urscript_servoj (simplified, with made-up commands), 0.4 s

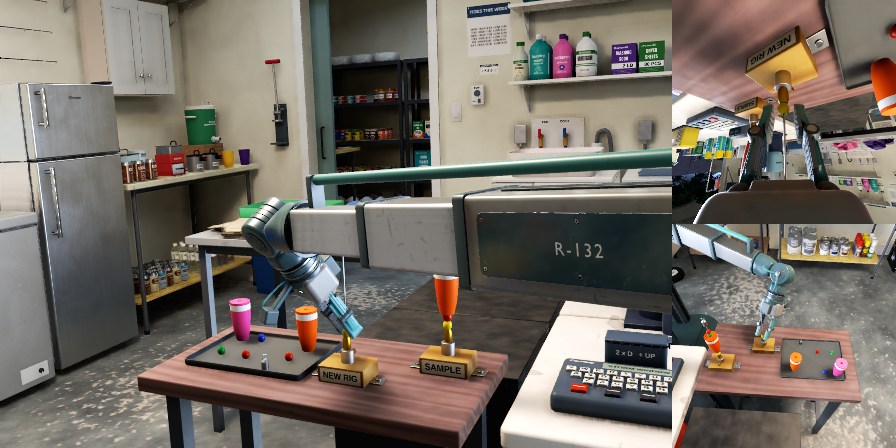R joints 27 85 145 145 -35 -88 96, 652 -449 875, -28 -50 -82, 86 -50 1, 25. Torso joints 636. Camera 169 520 1229, 45 -88 -16, -89 -45 -5
servoj([0.4672, 1.4852, 0.145, 0.145, -0.6086, -1.5292, 1.6717])
rq_move(188)
set_torso([0.636])

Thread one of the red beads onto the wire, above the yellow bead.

servoj([0.4419, 1.4892, 0.147, 0.147, -0.6083, -1.5484, 1.6891])
